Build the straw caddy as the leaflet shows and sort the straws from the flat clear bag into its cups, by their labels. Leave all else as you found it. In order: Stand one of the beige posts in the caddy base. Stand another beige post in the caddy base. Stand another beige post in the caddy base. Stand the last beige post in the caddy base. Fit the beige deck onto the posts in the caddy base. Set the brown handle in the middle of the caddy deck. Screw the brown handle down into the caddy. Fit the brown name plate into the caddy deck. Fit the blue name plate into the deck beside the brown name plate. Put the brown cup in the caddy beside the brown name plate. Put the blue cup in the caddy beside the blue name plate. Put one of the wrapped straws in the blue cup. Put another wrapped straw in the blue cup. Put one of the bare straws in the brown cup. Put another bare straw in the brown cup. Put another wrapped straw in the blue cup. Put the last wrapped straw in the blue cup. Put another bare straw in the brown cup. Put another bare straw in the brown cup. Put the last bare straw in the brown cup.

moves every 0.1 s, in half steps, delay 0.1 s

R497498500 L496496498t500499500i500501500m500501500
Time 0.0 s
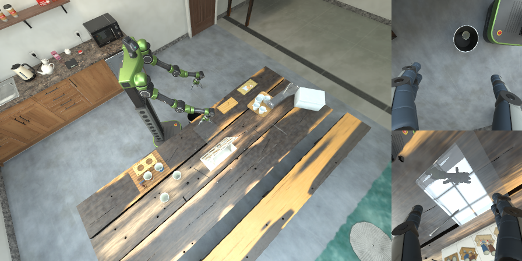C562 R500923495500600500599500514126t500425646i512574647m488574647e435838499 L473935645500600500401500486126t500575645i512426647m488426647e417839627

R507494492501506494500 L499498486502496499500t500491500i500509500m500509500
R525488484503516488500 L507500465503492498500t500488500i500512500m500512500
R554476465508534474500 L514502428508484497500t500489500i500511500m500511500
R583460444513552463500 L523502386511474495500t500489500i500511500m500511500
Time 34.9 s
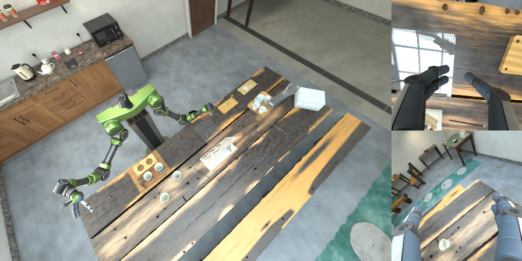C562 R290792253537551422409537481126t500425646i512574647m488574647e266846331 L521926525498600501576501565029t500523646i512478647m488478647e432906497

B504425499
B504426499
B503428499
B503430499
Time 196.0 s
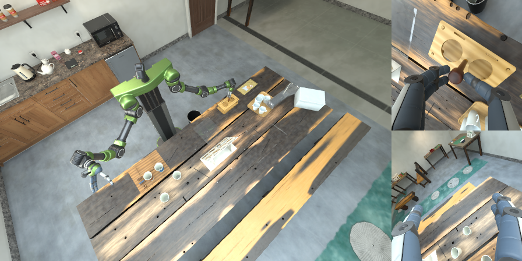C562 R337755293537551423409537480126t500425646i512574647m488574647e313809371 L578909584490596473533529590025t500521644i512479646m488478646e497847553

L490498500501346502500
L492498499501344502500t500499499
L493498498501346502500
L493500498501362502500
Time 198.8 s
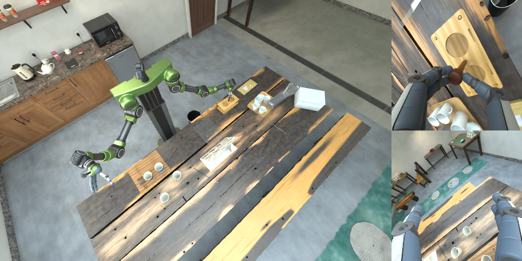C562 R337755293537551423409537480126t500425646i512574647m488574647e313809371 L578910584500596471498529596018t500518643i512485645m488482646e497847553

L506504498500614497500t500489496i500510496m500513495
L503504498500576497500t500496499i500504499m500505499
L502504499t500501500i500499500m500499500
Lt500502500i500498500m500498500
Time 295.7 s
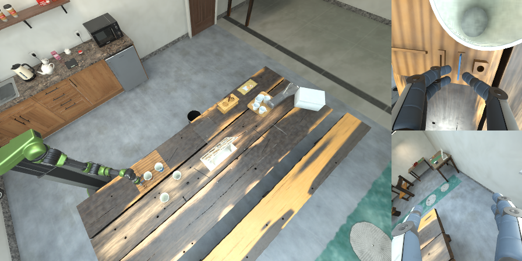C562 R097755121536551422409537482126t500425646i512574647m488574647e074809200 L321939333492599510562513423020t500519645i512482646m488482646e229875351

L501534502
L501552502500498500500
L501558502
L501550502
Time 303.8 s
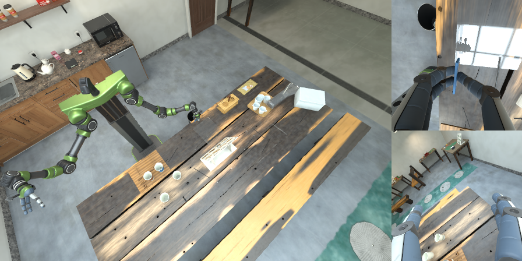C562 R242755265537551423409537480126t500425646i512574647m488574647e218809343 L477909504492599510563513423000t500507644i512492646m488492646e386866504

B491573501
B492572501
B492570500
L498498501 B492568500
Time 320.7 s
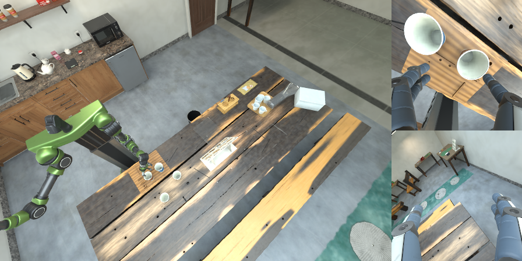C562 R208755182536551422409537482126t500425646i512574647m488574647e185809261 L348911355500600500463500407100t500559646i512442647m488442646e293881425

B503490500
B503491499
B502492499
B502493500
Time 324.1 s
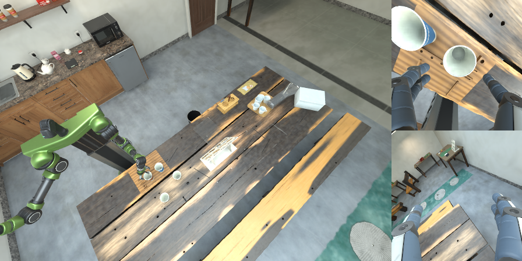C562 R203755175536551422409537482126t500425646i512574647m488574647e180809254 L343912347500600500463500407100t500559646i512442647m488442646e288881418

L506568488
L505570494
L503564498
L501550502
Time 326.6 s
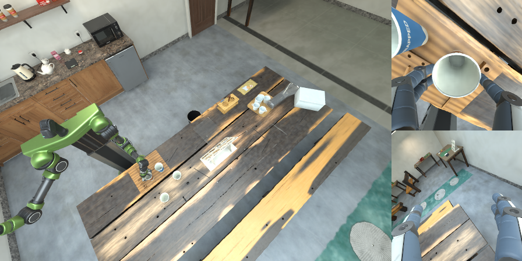C562 R203755175536551422409537482126t500425646i512574647m488574647e180809254 L344928345500600500464500407075t500546646i512455647m488455647e287881419

L500482503
L504460502498502497500
L524424502491520481500
L547394503484540465500t500495500m500504500
L574376513483558443500
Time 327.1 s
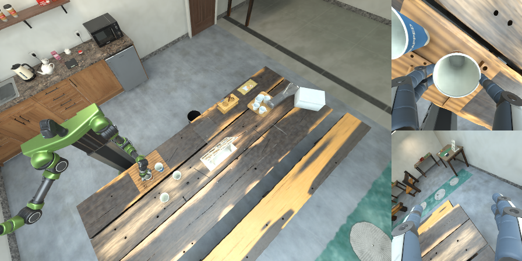C562 R203755175536551422409537482126t500425646i512574647m488574647e180809254 L345923344503600499462500408074t500546646i512455647m488455647e287881419

L596376526488564429500t500496500
L614394548502558424500t500497500
L628418567514548425500t500498500i500502500m500503500
L635444587528534433500t500499500i500501500m500502500
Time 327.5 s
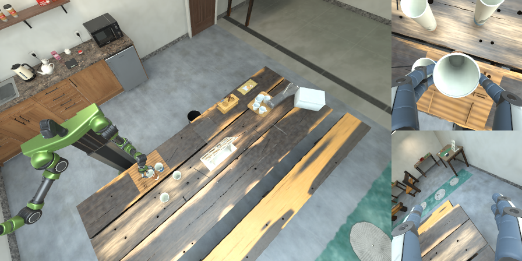C562 R203755175536551422409537482126t500425646i512574647m488574647e180809254 L359903347534593485436512424073t500545646i512456647m488456647e288882416

L636464601535524440500
L631476615543520447500
L625484624546518451500
L618486634550520456500
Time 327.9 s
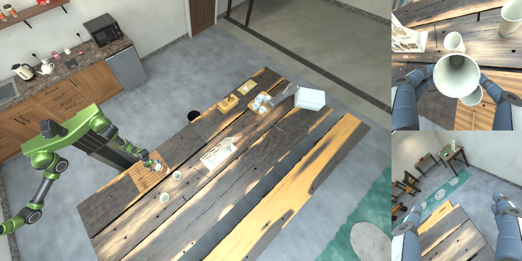C562 R203755175536551422409537482126t500425646i512574647m488574647e180809254 L382895361562578490434546441073t500546646i512456647m488456647e290882413

L613488641552524462500
L607488647555532467500
L604486652559538472500
L597484657561546478500
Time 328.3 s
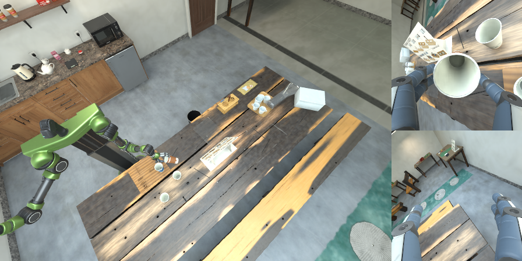C562 R203755175536551422409537482126t500425646i512574647m488574647e180809254 L401893382578563499441573466073t500546646i512456647m488456647e293882410

L594480659561550485500
L586476662564554493500
L580472664564552500500
L576466668565550507500
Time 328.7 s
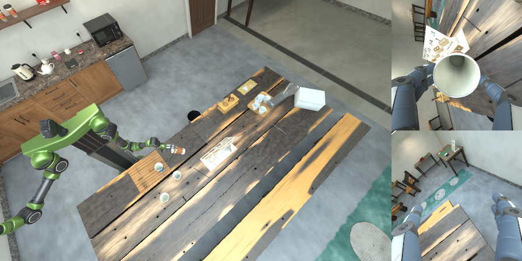C562 R203755175536551422409537482126t500425646i512574647m488574647e180809254 L417889407584555496446584508073t500546646i512456647m488456647e302882409

L570460670564548513500
L562452670564548520500
L557446669566548526500
L548436668565550534500
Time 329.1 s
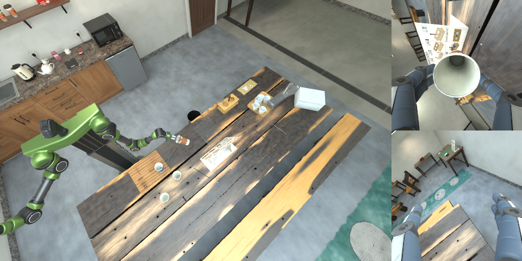C562 R203755175536551422409537482126t500425646i512574647m488574647e180809254 L428883432579561492451571551073t500546646i512456647m488456647e320880413

L540430666562552541500
L530420666555554549500
L522416665551554557500
L512408662543550563500
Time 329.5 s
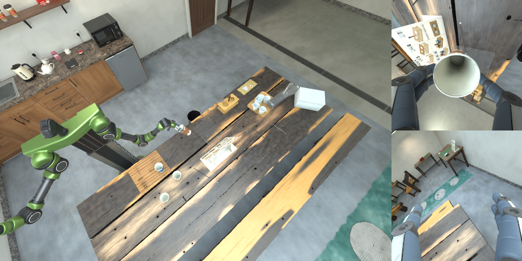C562 R203755175536551422409537482126t500425646i512574647m488574647e180809254 L435873459563577495460538583073t500546646i512456647m488456647e340871424

L501404658534546567500
L491398648524538567500
L482398635516530565500
L481412606511520552500
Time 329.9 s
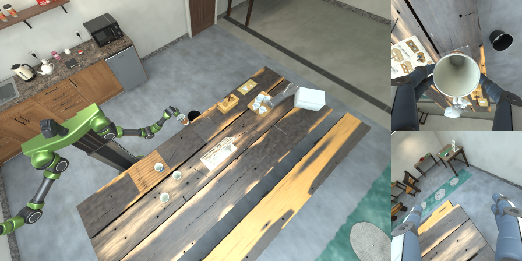C562 R203755175536551422409537482126t500425646i512574647m488574647e180809254 L436859484531595500477508597073t500546646i512456647m488456647e359854438

L482432573506512538500
L486460542504506522500
hold
hold
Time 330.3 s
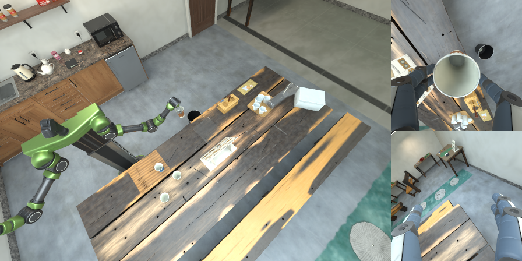C562 R203755175536551422409537482126t500425646i512574647m488574647e180809254 L433848497508600502484500599073t500546646i512456647m488456647e368839446

hold
L498498501
hold
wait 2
L497500500
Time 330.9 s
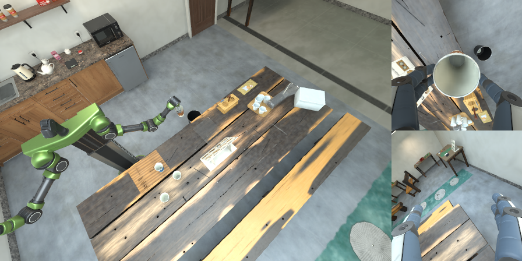C562 R203755175536551422409537482126t500425646i512574647m488574647e180809254 L432846499505600503485498599073t500546646i512456647m488456647e368838447

hold
hold
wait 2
B501506503
B501512506
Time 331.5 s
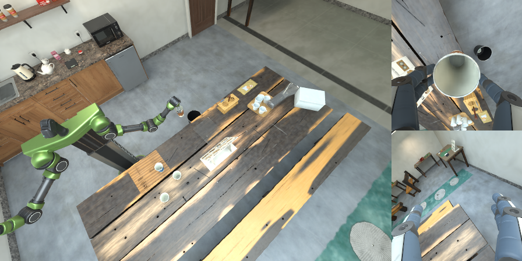C562 R203755175536551422409537482126t500425646i512574647m488574647e180809254 L432846499505600503485498599073t500546646i512456647m488456647e368838446

B501513506
hold
hold
L492494499
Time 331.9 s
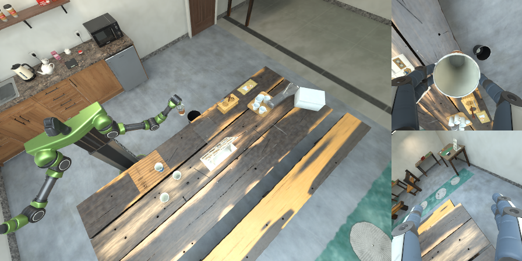C562 R211754178537551422409536480126t500425646i512574647m488574647e185809255 L435848504505600502484498599073t500546646i512456647m488456647e371838450

hold
hold
hold
hold
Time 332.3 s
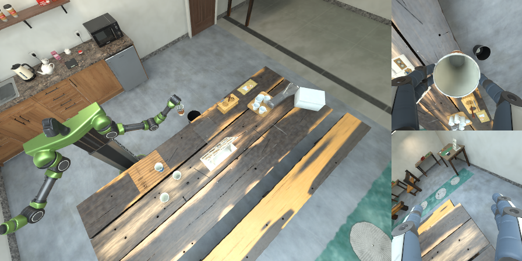C562 R208756176537551423409537481126t500425646i512574647m488574647e185809255 L433846503505600503484498599073t500546646i512456647m488456647e371839450

hold
hold
hold
hold
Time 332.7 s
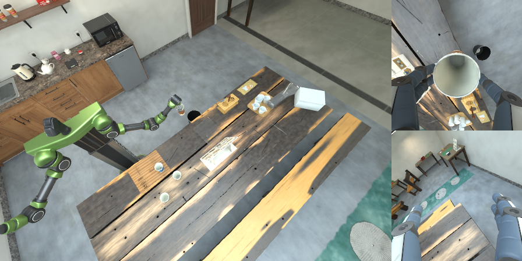C562 R210755177537551423409537481126t500425646i512574647m488574647e185809255 L434847503505600503484498599073t500546646i512456647m488456647e371838450

hold
B500502500
B501507500
B502513500
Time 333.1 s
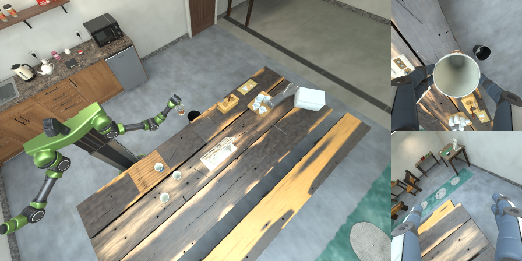C562 R209755177537551423409537481126t500425646i512574647m488574647e185809255 L434846503505600503484498599073t500546646i512456647m488456647e371838450

B503519500
B504524500
B505530500
B505536500
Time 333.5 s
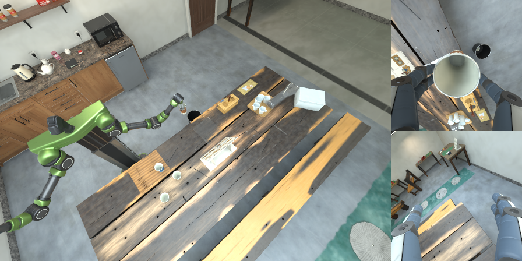C562 R216755181537551423409537481126t500425646i512574647m488574647e191809259 L441846507505600503484498599073t500546646i512456647m488456647e377838454

B506541499
B507545499
B508550500
B508554500
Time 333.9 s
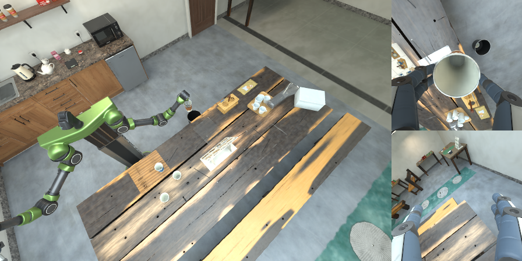C562 R229755189537551423409537481126t500425646i512574647m488574647e205809267 L454846515505600503484498599073t500546646i512456647m488456647e391838462

B509558499
B509561499
B510565500
B510567500
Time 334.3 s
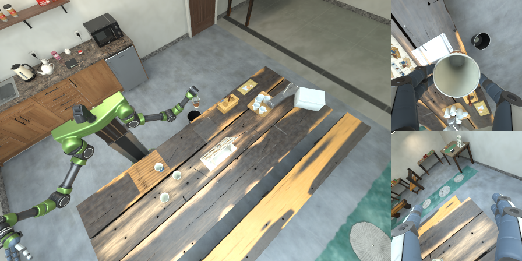C562 R252755202537551422409537481126t500425646i512574647m488574647e226809280 L478846528505600503484498599073t500546646i512456647m488456647e412838474

B510569499
B510571499
B511572500
B511573500
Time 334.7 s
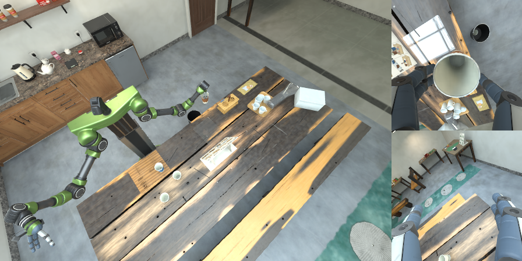C562 R277755218537551422409537481126t500425646i512574647m488574647e250809294 L503846543505600503484498599073t500546646i512456647m488456647e437838488

B511573499
B511573499
B511571499
B511570500
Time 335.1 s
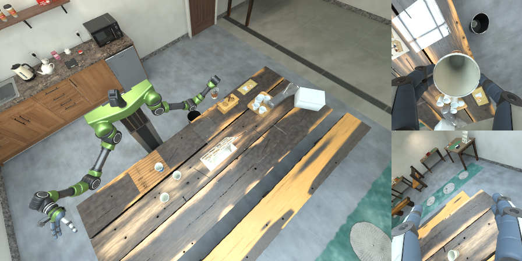C562 R303755233537551422409537481126t500425646i512574647m488574647e276809310 L530847558505600503484498599073t500546646i512456647m488456647e463838503

B511568500
B510566500
B509563499
B509561499
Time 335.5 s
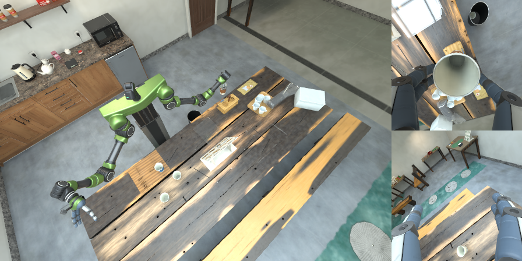C562 R325755246537551422409537481126t500425646i512574647m488574647e301809324 L552847570505600503485498599073t500546646i512456647m488456647e488838517

B509557499
B508553500
B507548500
B507544500
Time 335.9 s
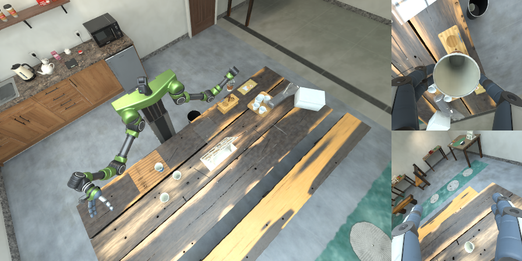C562 R348755259536551422409537481126t500425646i512574647m488574647e322809336 L575847584505600503485498599073t500546646i512456647m488456647e509838529

B506539499
B505533500
B504528500
B503522500
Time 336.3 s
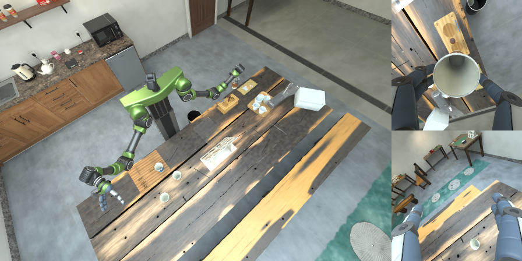C562 R361755267536551422409537481126t500425646i512574647m488574647e336809345 L589847591505600503485498599073t500546646i512456647m488456647e523839538

B502517499
B502510500
B501505500
hold
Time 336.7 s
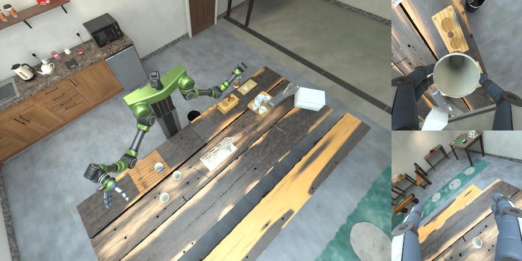C562 R366755270536551422409537482126t500425646i512574647m488574647e342809348 L594847594505600502485498599073t500546646i512456647m488456647e530839541

hold
hold
hold
hold
